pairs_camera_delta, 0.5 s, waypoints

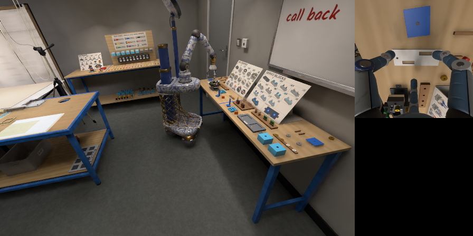R 445 -524 1904, 10 84 53, 94 10 -33, 89, tips 0 -53 147, 45 26 147, -45 26 146. Base. Camera 1392, -9 -84 -53

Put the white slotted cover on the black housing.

position x=+6 y=+16 z=+10 rotation rx=+0.1 ry=+0.1 rz=+0.0 grip=+1 thumb thumb_x=+0 thumb_y=+0 thumb_z=+0 index index_x=+0 index_y=+0 index_z=+0 middle middle_x=+0 middle_y=+0 middle_z=+0 | base forward=+0 left=+0 turn_left=+0.0
